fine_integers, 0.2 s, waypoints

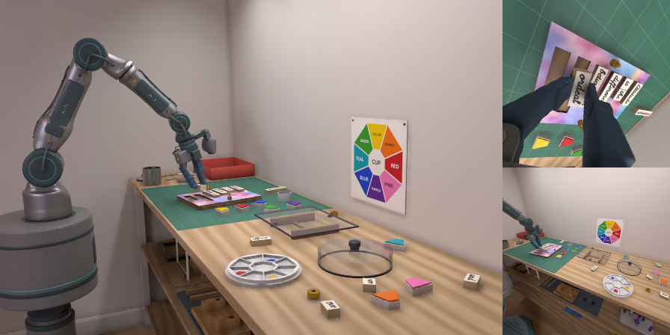R 570 -73 72, 30 0 -95, 94 17 30, 23. Base. Camera -77 -1705 414, 46 87 -16, 88 -47 -3
56992,-7340,7225,18595,22164,2913,2346,0,0,0

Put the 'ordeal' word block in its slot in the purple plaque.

57264,-6320,6248,20066,21056,3297,1367,2,-1,1
